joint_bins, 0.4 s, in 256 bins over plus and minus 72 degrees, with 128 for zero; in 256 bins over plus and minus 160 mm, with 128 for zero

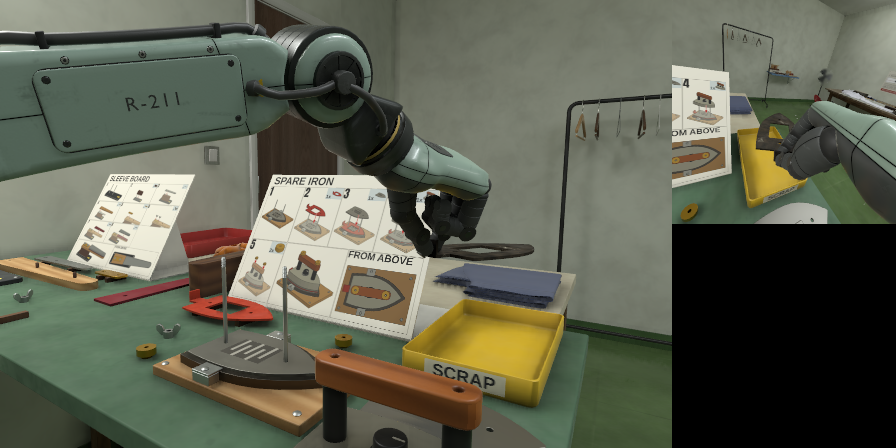R joints 36 14 87 17 -46 11, 669 -327 1025, 49 14 -86, 66 -71 25, 0, tips 19 52 147, 22 68 150, 8 54 76, -13 51 67. Torso joints 823. Base. Camera 165 -450 1108, 89 44 -12, 44 -90 0

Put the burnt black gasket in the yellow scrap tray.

135 147 90 163 132 82 0 128 127 130 128 128 128 128 128 128 128 128 128 128 128 128 128
